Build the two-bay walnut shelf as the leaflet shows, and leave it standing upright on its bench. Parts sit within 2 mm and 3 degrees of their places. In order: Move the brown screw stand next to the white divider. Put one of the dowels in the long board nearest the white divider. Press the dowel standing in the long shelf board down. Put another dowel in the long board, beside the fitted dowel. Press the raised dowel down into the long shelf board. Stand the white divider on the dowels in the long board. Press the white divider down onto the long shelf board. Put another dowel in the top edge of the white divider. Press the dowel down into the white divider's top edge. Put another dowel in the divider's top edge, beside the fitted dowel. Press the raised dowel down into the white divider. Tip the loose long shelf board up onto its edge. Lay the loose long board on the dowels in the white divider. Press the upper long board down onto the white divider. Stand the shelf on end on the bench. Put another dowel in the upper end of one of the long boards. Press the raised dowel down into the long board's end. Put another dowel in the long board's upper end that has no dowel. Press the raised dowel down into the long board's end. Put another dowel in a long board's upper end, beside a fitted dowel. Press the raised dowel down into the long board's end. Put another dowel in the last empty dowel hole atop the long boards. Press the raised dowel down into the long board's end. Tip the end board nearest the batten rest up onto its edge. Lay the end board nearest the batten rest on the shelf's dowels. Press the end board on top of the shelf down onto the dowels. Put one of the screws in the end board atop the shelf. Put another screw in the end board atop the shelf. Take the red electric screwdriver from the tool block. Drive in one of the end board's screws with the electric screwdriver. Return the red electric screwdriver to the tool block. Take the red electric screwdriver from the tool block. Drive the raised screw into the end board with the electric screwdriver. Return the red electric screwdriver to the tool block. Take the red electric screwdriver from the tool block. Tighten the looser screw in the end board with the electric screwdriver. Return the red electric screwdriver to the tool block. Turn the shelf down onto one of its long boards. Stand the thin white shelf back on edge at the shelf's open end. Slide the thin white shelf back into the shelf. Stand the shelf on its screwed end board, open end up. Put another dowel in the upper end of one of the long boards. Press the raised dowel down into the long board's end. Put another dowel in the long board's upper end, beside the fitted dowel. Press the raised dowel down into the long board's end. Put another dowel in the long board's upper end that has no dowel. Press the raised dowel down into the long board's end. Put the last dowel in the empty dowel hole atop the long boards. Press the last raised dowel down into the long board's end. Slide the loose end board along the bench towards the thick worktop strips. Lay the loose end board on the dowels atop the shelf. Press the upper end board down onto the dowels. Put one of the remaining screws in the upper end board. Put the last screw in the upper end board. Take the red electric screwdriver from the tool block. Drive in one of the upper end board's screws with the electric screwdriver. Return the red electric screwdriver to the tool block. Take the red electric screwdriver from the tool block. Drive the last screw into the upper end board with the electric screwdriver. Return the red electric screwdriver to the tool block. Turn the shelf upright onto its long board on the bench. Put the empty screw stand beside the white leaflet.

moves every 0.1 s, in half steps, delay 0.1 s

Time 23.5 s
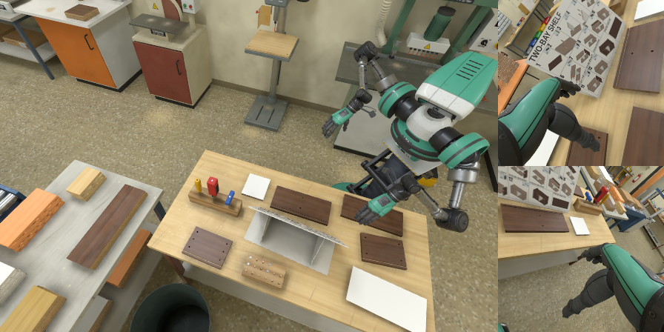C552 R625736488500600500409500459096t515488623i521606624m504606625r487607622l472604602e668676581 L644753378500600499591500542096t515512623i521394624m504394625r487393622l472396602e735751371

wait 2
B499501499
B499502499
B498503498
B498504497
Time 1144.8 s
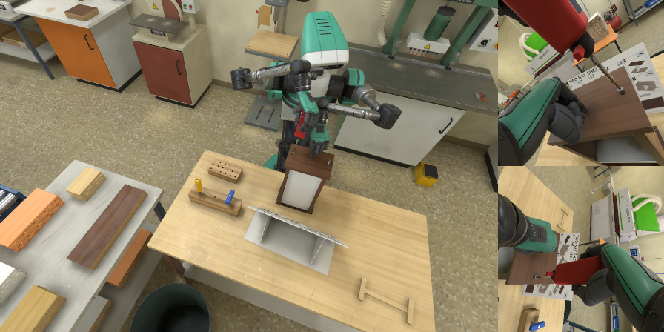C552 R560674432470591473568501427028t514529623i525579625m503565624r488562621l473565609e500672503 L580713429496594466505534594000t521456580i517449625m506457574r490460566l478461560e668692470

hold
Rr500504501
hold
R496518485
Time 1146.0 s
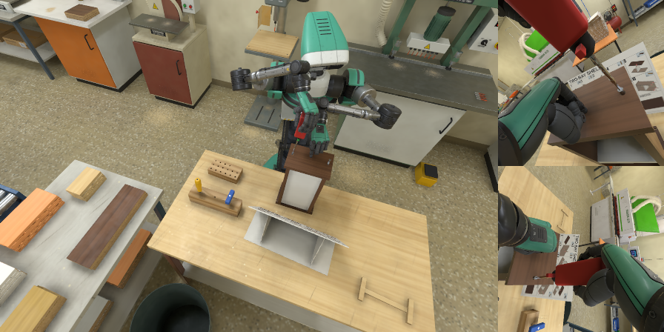C552 R560674432470592473568501427029t513529622i525579625m503565623r488562621l473565609e499672504 L580713429496594466505534594000t521456580i517449625m506457574r490460566l478461560e668692470

Rm502491497r500498500
hold
hold
Rr500504501
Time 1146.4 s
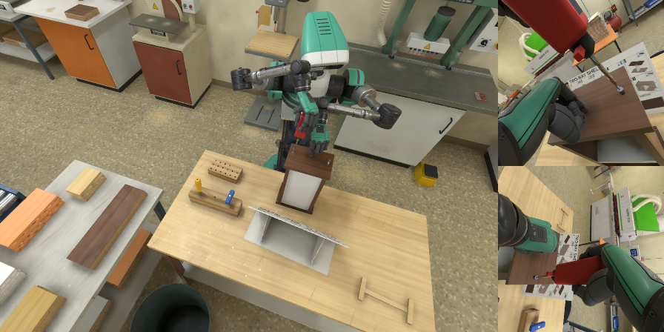C552 R560674432470592473568501427028t514529623i525579625m503565624r488560621l473565609e499672504 L580713429496594466505534594000t521456580i517449625m506457574r490460566l478461560e668692470

hold
hold
Rr500498499
Rr500495498
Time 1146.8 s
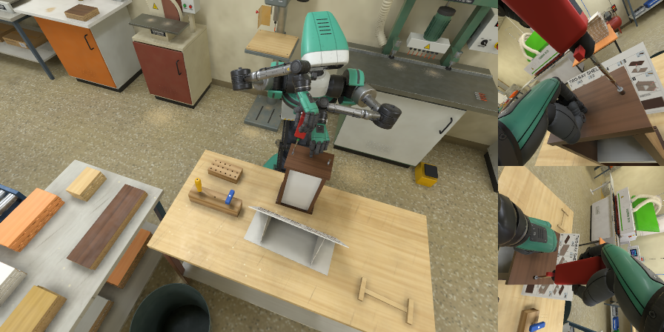C552 R560674432470592473568501427029t513529622i525579625m503565624r488564621l473565609e499672503 L580713429496594466505534594000t521456580i517449625m506457574r490460566l478461560e668692470

hold
R496518487
Rr500502501
hold
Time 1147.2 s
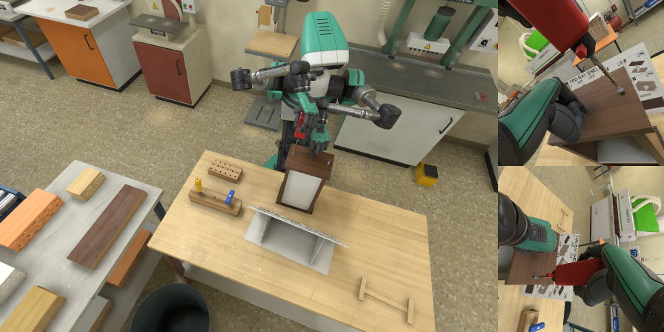C552 R560674432471592473569500427029t512529622i525579625m503565624r488560620l473565609e499673504 L580713429496594466505534594000t521456580i517450625m506457574r490460566l478461560e668692470

hold
hold
hold
hold
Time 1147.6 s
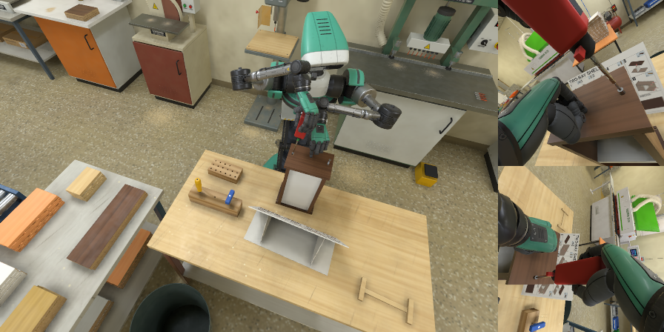C552 R560674432470592473568501427029t514528623i524579625m503564624r488562621l473565609e499672504 L580713429496594466505534594000t521456580i517449625m506457574r490460566l478461560e668692470

hold
hold
hold
hold
